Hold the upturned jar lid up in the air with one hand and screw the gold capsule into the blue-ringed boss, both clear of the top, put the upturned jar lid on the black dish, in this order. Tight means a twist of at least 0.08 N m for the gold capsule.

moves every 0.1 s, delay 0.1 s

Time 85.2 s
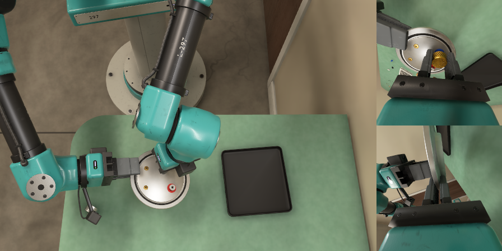C570 R470700297595528515473596496008 L487701299472596496591528530029

L500501501485551497500
L500500501486550497500
L500500501486549497500
L500501501486550498500
L501501501486550498500
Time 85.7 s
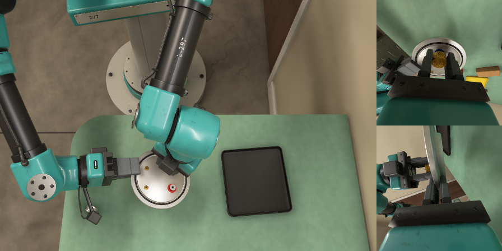C570 R470700297595528515473596496008 L487701300472596496575519437029

L501501501485551498500
L501500500485550498500
L501500500485551497500
L501500500485550497500
L501500501486550498500
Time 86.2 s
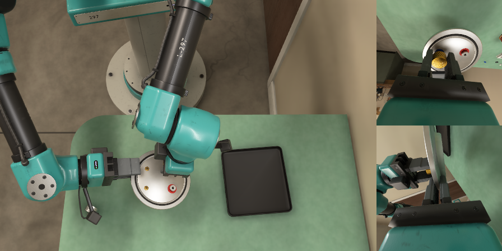C570 R470700297595528515472596496008 L487701300472596496490493401029

L501501501486551498500
L501501500485551498500
L500500500485549498500
L500500500485549497500
L500500500486550497512
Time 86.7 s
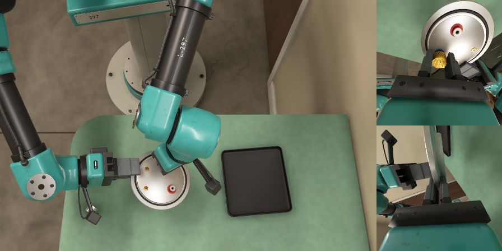C570 R470700297595528514472596496008 L487701300471596496415472456029

L501501500490537498500
L500501500495516499500
L500500500502491500500
L500499500510466501500
L500500500514453502500
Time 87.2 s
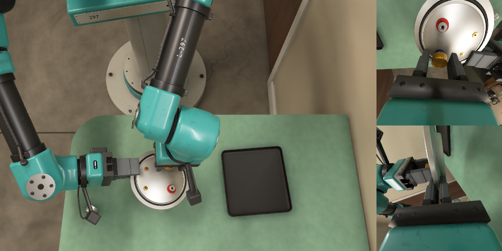C570 R470700297595528514472596496008 L487702300472596496405472485041

L500500500515450502500
L500500500515450502500
L500500500515450502500
L500500500515450502500
L500500500515449502500
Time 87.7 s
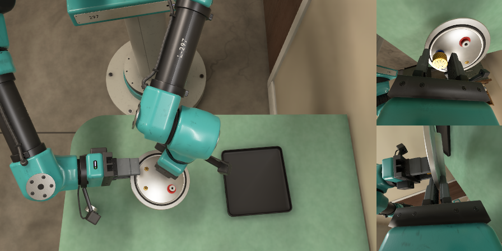C570 R470700297595528514472596496008 L487702300472596497462485409041

L500500500515450501500
L500500500515450501500
L500500500515450502500
L500499500514450502500
L500500500515449502500
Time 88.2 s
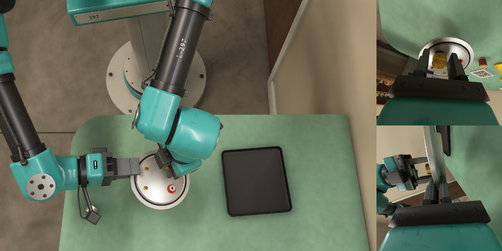C570 R470700297595528514472596496008 L487702300472596497544510411041

L500500500515450502500
L500500500515451502500
L500500500514450502500
L500500500515450502500
L500500500515450502500
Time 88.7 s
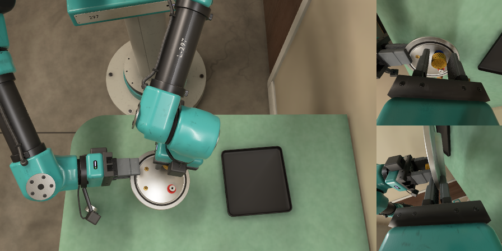C570 R470700297595528514472596496008 L487702300472596496596528501041

L500500500515450501500
L500500501515450502500
L500500500514450502500
L500500500514450502500
L500500500515450502500
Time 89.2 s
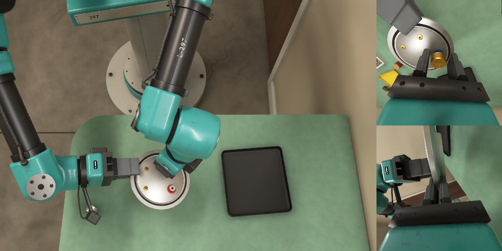C570 R470700297595528514472596496008 L487701300472596496559520578041

L500500500515449502500
L500500500515449502500
L500500500515449502500
L500500500515449502500
L500500500515451502493
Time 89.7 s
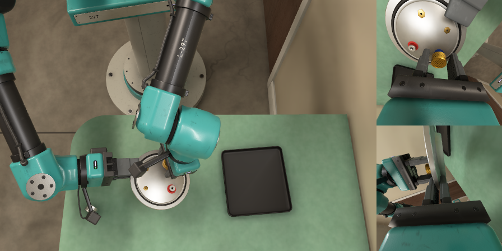C570 R470700297595528514472596496008 L487702300472596496460492591041

L500500500515450502500
L500500500513456501493
L500499500507476500500
L500500500502492500493
hold
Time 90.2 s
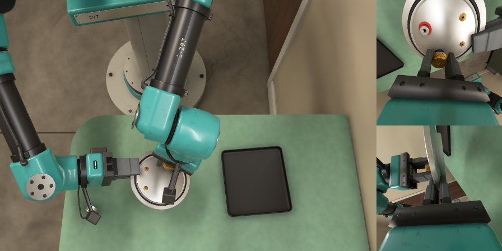C570 R470700297595528514473596496008 L487701300472596497412476541029

hold
L500500500494522499500
L500500500487543498500
L500500500485550498500
L500500500485551498500
